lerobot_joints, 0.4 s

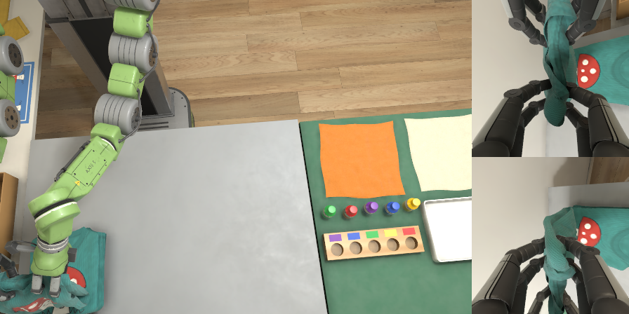R joints 0 20 51 53 153 108 -35, 730 -166 253, 58 13 -81, -81 0 -58, 3, tips 18 -5 147, 18 13 148, -18 12 148, -18 -7 146. L joints -18 33 31 60 41 -101 45, 727 -59 255, 55 -36 -76, -81 0 -58, 4, tips 19 16 146, 18 -4 144, -18 -8 145, -18 12 147. Torso joints 694. Base. Camera 761 371 1179, -32 3 -95, 10 100 0
{"right_j1.pos": -0.1, "right_j2.pos": 20.4, "right_j3.pos": 51.2, "right_j4.pos": 53.2, "right_j5.pos": 152.8, "right_j6.pos": 107.8, "right_j7.pos": -34.8, "right_grip.pos": 2, "right_thumb_x.pos": 17.6, "right_thumb_y.pos": -5.4, "right_thumb_z.pos": 146.9, "right_index_x.pos": 18.4, "right_index_y.pos": 13.2, "right_index_z.pos": 148.2, "right_middle_x.pos": -18.4, "right_middle_y.pos": 12.4, "right_middle_z.pos": 148.0, "right_ring_x.pos": -18.4, "right_ring_y.pos": -7.4, "right_ring_z.pos": 146.3, "left_j1.pos": -18.2, "left_j2.pos": 33.3, "left_j3.pos": 30.8, "left_j4.pos": 59.6, "left_j5.pos": 41.0, "left_j6.pos": -101.1, "left_j7.pos": 45.2, "left_grip.pos": 3, "left_thumb_x.pos": 18.7, "left_thumb_y.pos": 15.9, "left_thumb_z.pos": 145.6, "left_index_x.pos": 18.4, "left_index_y.pos": -3.7, "left_index_z.pos": 143.7, "left_middle_x.pos": -18.4, "left_middle_y.pos": -8.1, "left_middle_z.pos": 145.2, "left_ring_x.pos": -18.4, "left_ring_y.pos": 11.8, "left_ring_z.pos": 146.6, "t1.pos": 694.0, "forward.pos": 0.0, "left.pos": 0.0, "turn_left.pos": 0.0}

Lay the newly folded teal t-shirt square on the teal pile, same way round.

{"right_j1.pos": -0.2, "right_j2.pos": 22.2, "right_j3.pos": 47.9, "right_j4.pos": 51.8, "right_j5.pos": 154.7, "right_j6.pos": 103.8, "right_j7.pos": -33.0, "right_grip.pos": 0, "right_thumb_x.pos": 18.6, "right_thumb_y.pos": 27.8, "right_thumb_z.pos": 124.4, "right_index_x.pos": 18.4, "right_index_y.pos": -34.9, "right_index_z.pos": 113.0, "right_middle_x.pos": -18.4, "right_middle_y.pos": -34.1, "right_middle_z.pos": 113.8, "right_ring_x.pos": -18.4, "right_ring_y.pos": 34.9, "right_ring_z.pos": 114.0, "left_j1.pos": -17.6, "left_j2.pos": 34.9, "left_j3.pos": 28.1, "left_j4.pos": 57.6, "left_j5.pos": 39.5, "left_j6.pos": -97.0, "left_j7.pos": 42.3, "left_grip.pos": 0, "left_thumb_x.pos": 18.7, "left_thumb_y.pos": 3.5, "left_thumb_z.pos": 140.4, "left_index_x.pos": 18.4, "left_index_y.pos": 11.6, "left_index_z.pos": 136.2, "left_middle_x.pos": -18.4, "left_middle_y.pos": 10.4, "left_middle_z.pos": 136.4, "left_ring_x.pos": -18.4, "left_ring_y.pos": -10.8, "left_ring_z.pos": 135.8, "t1.pos": 694.0, "forward.pos": -0.1, "left.pos": 0.1, "turn_left.pos": 0.0}
